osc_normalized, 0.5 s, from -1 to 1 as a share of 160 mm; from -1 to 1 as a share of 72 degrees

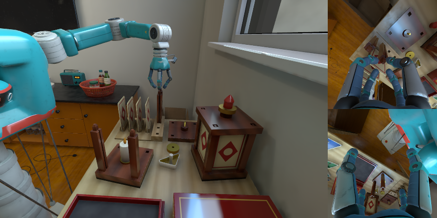R 245 -66 343, 0 0 -100, -9 100 0, 126, tips 0 -73 123, 72 0 123, 0 72 123, -72 0 123. L 441 457 218, 0 -1 -100, 96 29 0, 28, tips 0 21 123, 21 0 123, 0 -21 123, -21 0 123. Base. Camera 685 -179 427, -30 85 -43, 94 34 2

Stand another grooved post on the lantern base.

[0.000, 0.000, 0.000, 0.000, 0.000, 0.000, -1.00, 0.000, 0.000, 0.000, 0.000, 0.000, 0.000, 0.000, 0.000, 0.000, 0.000, 0.000, 0.000, -0.001, -0.018, -0.074, 0.000, 0.000, 0.000, 0.54, 0.000, 0.000, 0.000, 0.000, 0.000, 0.000, 0.000, 0.000, 0.000, 0.000, 0.000, 0.000, 0.000, 0.000, 0.000]
